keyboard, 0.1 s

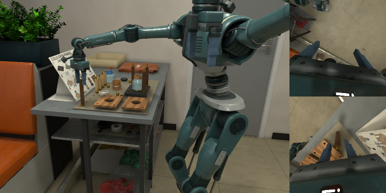R -345 381 1275, 0 100 0, -77 0 63, 42. L 157 122 663, 0 100 0, 24 0 -97, 110. Base. Camera 534, 1 34 94, 100 -2 0

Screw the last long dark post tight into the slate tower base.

R> f7
